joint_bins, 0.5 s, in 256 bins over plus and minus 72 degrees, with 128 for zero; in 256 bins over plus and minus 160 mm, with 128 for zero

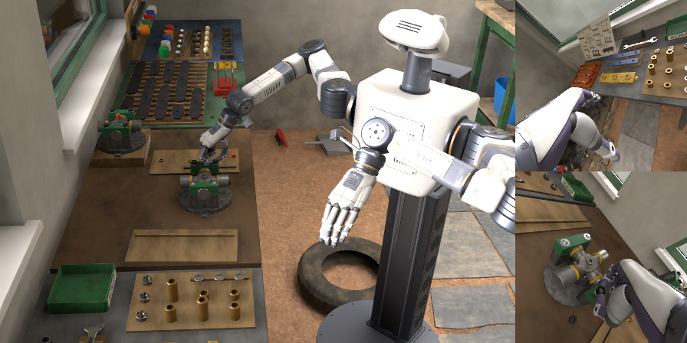R joints 87 135 -108 123 71 -37 16, 240 -579 98, 0 0 -100, 93 -36 0, 5, tips 15 33 107, 18 60 108, 7 45 63, -10 42 56, -22 42 51. L joints 101 35 -81 124 69 -97 85, 475 73 300, 0 0 -100, -100 0 0, 96, tips 15 12 123, 21 -106 124, 4 -106 125, -13 -107 122, -28 -104 102. Torso joints 687. Base. Camera 1380 623 1085, -64 -56 -52, -66 75 1

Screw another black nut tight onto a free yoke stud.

142 128 122 138 92 101 182 0 129 129 127 128 128 128 128 128 128 127 129 127 128 128 128 128 128 128 128 128 128 128 255 128 128 128 128 128 128 128 128 128 128 128 128 128 128 128 128 128 128 128
